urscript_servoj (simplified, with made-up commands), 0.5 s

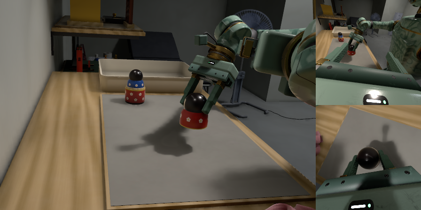R joints 94 28 -78 114 -136 80 5, 517 23 125, 31 50 -80, 86 -51 2, 57. L joints 18 57 29 122 -66 96 -79, 378 268 300, 6 -99 -12, -99 -5 -9, 110. Torso joints 199. Camera 464 762 367, 19 -93 -32, -97 -22 7
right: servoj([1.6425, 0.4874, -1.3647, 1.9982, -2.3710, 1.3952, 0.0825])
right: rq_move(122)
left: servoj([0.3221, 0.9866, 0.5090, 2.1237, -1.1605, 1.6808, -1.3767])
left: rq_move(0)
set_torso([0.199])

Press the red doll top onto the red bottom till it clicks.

right: servoj([1.6903, 0.6970, -1.2964, 1.9615, -2.3345, 1.4496, 0.0962])
right: rq_move(146)
